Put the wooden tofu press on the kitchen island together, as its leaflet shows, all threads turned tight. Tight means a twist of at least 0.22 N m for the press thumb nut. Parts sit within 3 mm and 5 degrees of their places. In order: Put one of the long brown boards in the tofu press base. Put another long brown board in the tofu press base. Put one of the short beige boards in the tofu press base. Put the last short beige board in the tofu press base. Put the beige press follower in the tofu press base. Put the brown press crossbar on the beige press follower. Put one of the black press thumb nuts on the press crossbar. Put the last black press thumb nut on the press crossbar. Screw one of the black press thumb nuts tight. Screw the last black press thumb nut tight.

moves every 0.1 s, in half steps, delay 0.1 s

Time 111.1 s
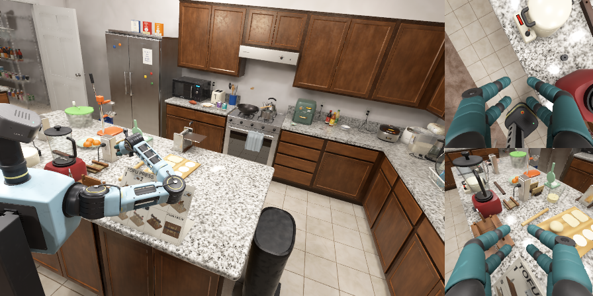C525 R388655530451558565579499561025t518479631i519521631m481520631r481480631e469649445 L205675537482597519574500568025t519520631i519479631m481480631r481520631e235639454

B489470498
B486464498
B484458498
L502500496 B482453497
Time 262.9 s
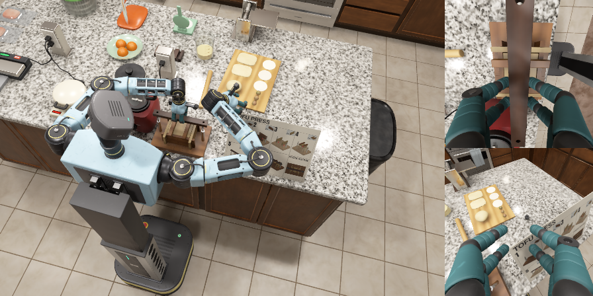C560 R530802486554568550568500427034t518475631i519525631m481525631r481475631e543773396 L463844493499600501478500402023t519520630i519480630m481480630r481520630e388781480

hold
hold
Lt500477491i500537478
hold
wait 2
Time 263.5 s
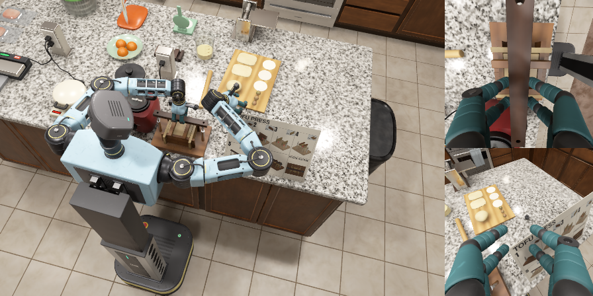C560 R530802486554568550568500427034t518475631i519525631m481525631r481475631e543773396 L463845494499600501478501402023t519520630i519480630m481480630r481520630e388781480

Lm500537478r500462477
L493496500
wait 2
Lt500478491i500536479m500537479r500463478
hold
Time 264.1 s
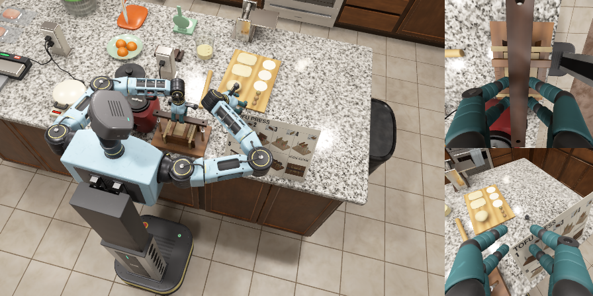C560 R530802486554568550568500427034t518475631i519525631m481525631r481475631e543773396 L463845494499600501478501402023t519520630i519480630m481480630r481520630e388781480

hold
L494502494
L492504490499500497500
L492508490
L494510494
hold
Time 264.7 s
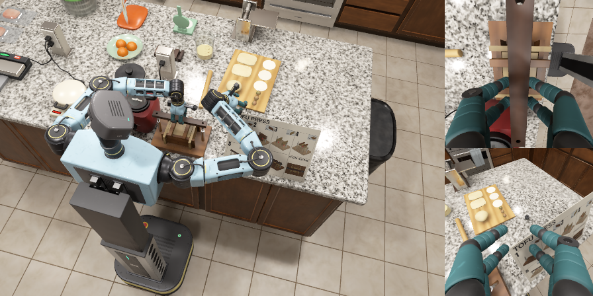C560 R530802486554568550568500427034t518475631i519525631m481525631r481475631e543773396 L462846493500600501478501402023t519520630i519480630m481480630r481520630e386782481

L497504498
hold
hold
hold
L497502498500502500500
